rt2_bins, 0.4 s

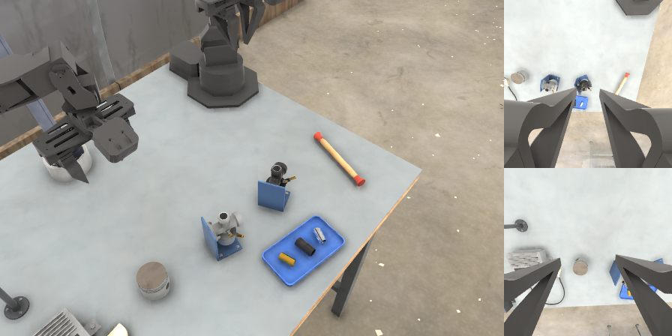R 286 -28 235, 0 -1 -100, 1 100 -1, 66. L 319 280 338, 8 -2 -100, 9 100 -1, 28. Camera 777 -199 748, -44 49 -75, 75 66 -1

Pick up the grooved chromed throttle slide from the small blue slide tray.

0 128 128 128 128 128 128 0 179 106 87 123 119 102 164
